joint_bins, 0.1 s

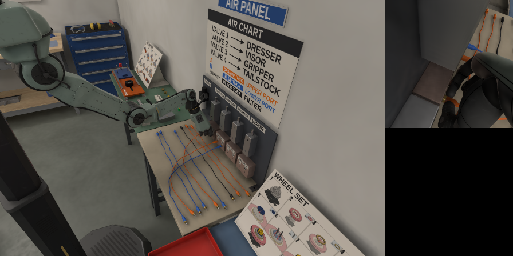R joints 5 38 53 -26 -84 118, 756 -151 43, 39 10 -92, -39 -88 -26, 0, tips 23 43 128, 26 71 131, 8 54 75, -13 52 68. Torso joints 744. Base. Camera -123 -789 889, 61 52 -60, 65 -76 1

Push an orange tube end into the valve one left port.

128 128 128 128 128 128 12 128 125 128 128 131 128 128 128 129 128 128 129 128 128 128 128
